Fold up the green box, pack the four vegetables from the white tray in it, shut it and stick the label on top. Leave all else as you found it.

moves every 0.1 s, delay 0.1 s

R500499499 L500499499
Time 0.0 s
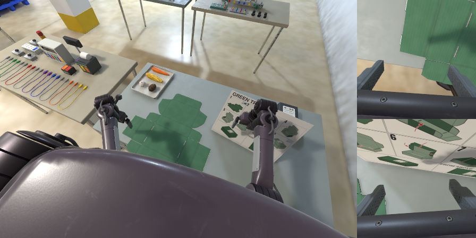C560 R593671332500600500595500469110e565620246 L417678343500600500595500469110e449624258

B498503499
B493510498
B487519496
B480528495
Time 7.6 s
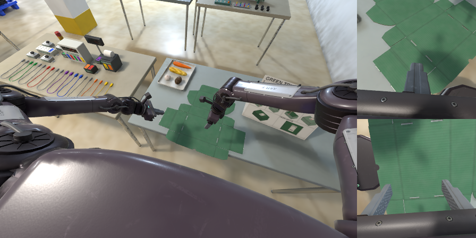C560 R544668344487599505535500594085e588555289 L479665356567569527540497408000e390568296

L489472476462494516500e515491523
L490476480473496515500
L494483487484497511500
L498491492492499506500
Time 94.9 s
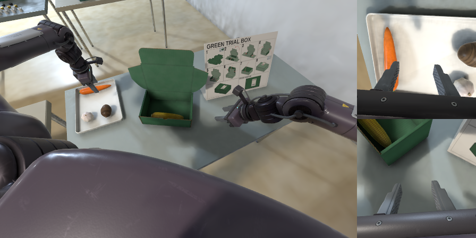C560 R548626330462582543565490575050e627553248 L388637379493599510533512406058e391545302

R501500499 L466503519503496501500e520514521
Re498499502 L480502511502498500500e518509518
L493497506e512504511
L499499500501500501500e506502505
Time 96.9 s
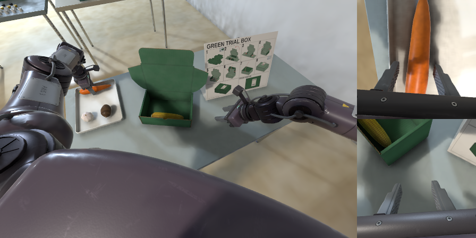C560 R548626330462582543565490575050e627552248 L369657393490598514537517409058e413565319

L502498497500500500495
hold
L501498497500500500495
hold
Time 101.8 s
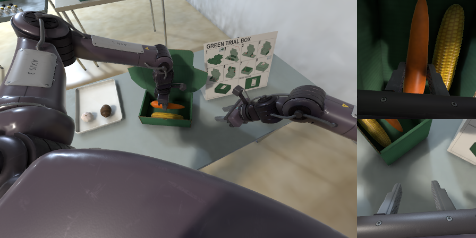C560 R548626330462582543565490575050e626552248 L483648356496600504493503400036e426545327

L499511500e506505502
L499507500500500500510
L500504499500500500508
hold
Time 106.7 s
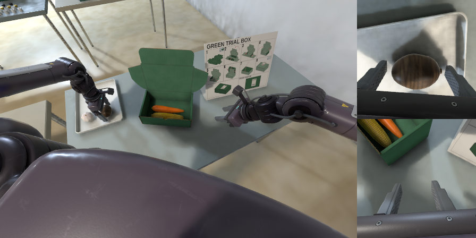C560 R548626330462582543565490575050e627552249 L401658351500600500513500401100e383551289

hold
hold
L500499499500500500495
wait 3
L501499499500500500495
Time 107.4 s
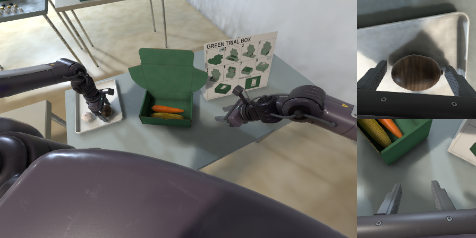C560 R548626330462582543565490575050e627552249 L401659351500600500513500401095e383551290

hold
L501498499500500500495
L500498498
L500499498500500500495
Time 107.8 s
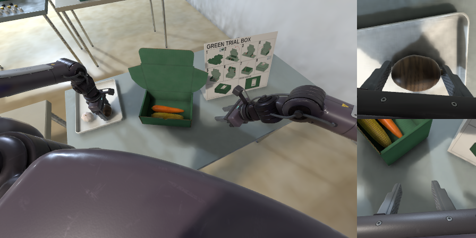C560 R548626330462582543565490575050e627552249 L401659351500600500513500401085e383551290

hold
L501499499500500500495
hold
L501498499501500500495
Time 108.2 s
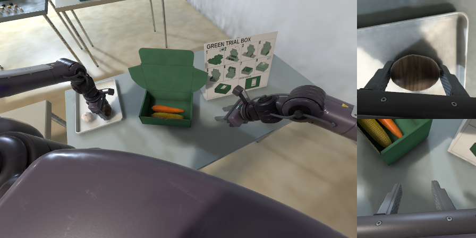C560 R548626330462582543565490575050e627552249 L401659351500600500513500401078e383551290

hold
hold
L500499499
hold
hold
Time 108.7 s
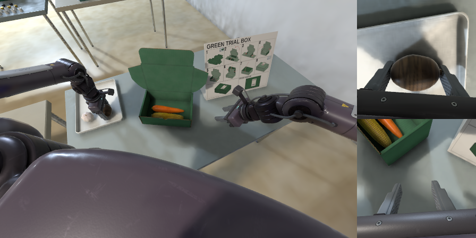C560 R548626330462582543565490575050e627552249 L401659351500600500513500401077e383551290

L501493499
L501485499
L504473499500499500500
L508463499500498500500
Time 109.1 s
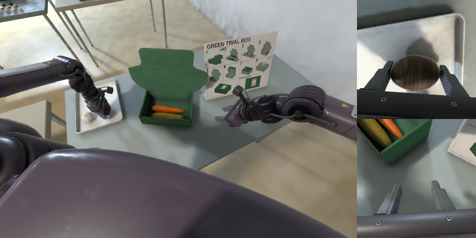C560 R548626330462582543565490575050e627552249 L401656351500600500513500401077e383551288

L519457500501494499500
L529458501501490499500
L540466502501483498500
L550476503502476497500
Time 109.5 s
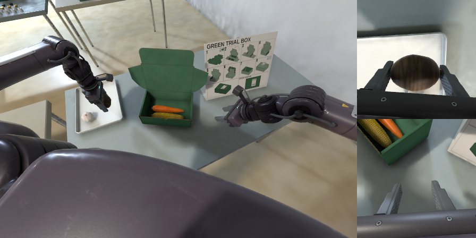C560 R548626330462582543565490575050e627552249 L411637352501600502526502403077e381550285

L555485504503472496500
L558490504504469496500
L558493506504469496500
L558496509504470495500
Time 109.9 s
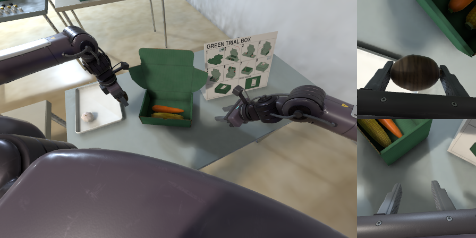C560 R548626330462582543565490575050e627552249 L435631355504600508564504424077e385548293

L557500513504471495500e528492536
L557502516504472496500
L554502516504473497500
L550502513503475496500
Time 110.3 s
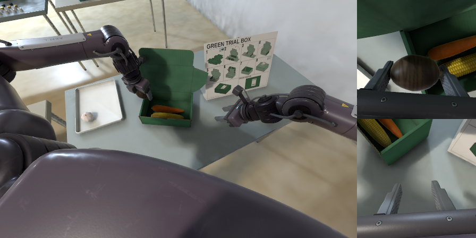C560 R548626330462582543565490575050e627552249 L460632361505599516591503458077e396545308

L537501509502482497500
L523500506502488498500
L510500502
hold
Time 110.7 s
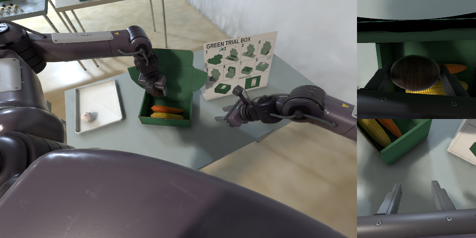C560 R548626330462582543565490575050e626552248 L474633365504598520598500482077e408545318

L499498499
hold
hold
L500499499
L500502499
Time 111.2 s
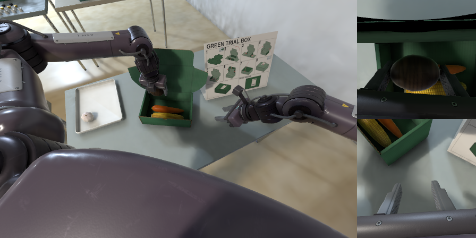C560 R548626330462582543565490575050e626552249 L475633366504598520598500482077e409545318

L500508499
L500518500e506504504
L500529502e509507506
L500534503
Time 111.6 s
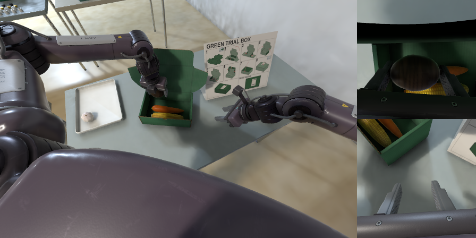C560 R548626330462582543565490575050e626552249 L475637366504598520598500482077e410546319

L500533503
L500529502
L500523502
L500516502
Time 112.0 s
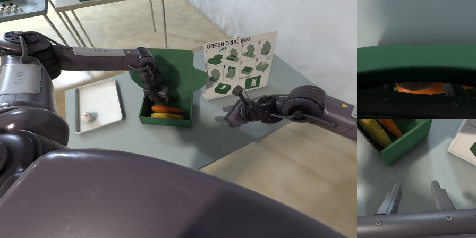C560 R548626330462582543565490575050e626552248 L475652367504598520598500482077e413552321

L501510501
L501505500500500500511
hold
hold
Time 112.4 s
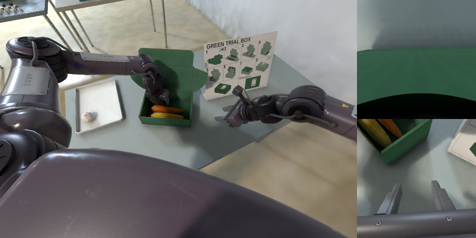C560 R548626330462582543565490575050e626552248 L475657369504598520598500482077e415555322

hold
hold
hold
hold
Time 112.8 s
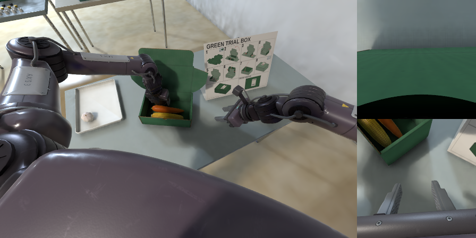C560 R548626330462582543565490575050e626552249 L475658369504598520598500482088e415555322

hold
hold
hold
L499499499
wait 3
L500494497
L499486496
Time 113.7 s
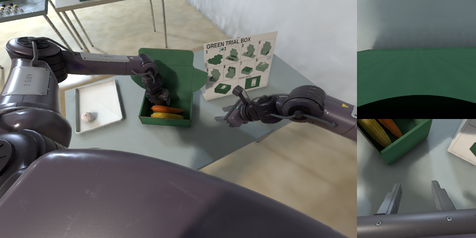C560 R548626330462582543565490575050e626552249 L475657369504598520598500482088e415554322

L499473495
Re499501502 L498462493500500500496e492483496
L492456491e487480492
L483458490500502500500
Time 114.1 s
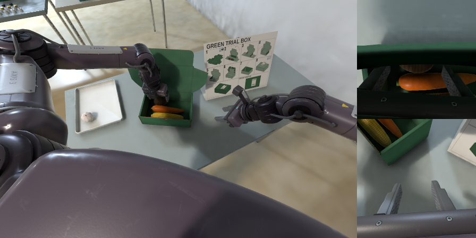C560 R548626330462582543565490575050e626552248 L474647367504598520598500481088e411550320

L467469487500505500500
L452481484500507500500
L444489483500507500500
L441492483499508500500
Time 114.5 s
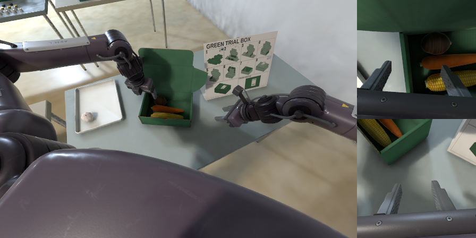C560 R548626330462582543565490575050e626552248 L457632361506598521596500474084e397546309

L441496483499509501500
L441499483500509501500
L441504484500508500500
L441508485500508500500
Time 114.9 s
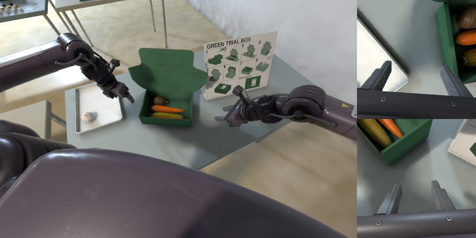C560 R548626330462582543565490575050e627552249 L435631354508598519593500463084e382550286

L441509485500508501500e490511460
L441509485500509501500e493510466
L441508485500509500500
L441508485500509500500
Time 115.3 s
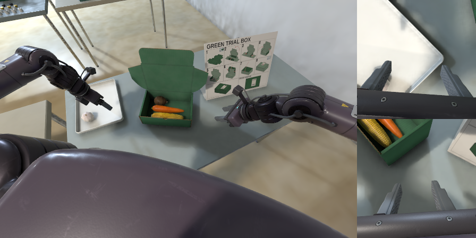C560 R548626330462582543565490575050e627552249 L405636347511598518586500450084e376554267

L443508486500508501500
L447508487500507501500
L461505490501506501500
L476503493501504501500
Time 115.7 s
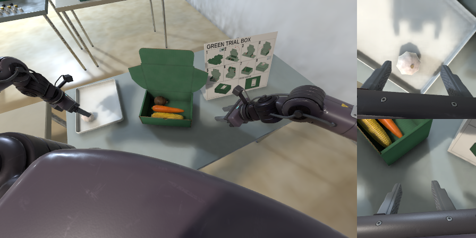C560 R548626330462582543565490575050e627552249 L381640341513598516580499440084e376554259

L489501496
Le500503502
L501498499500500500500
hold
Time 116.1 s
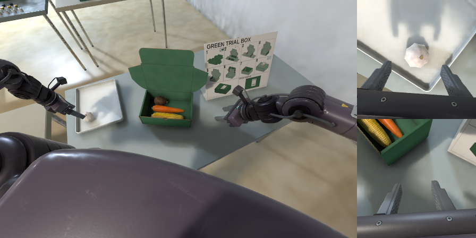C560 R548626330462582543565490575050e627552249 L376640340513598516579500438084e375554258

L501500499
L502505500
L502512501
L503522502
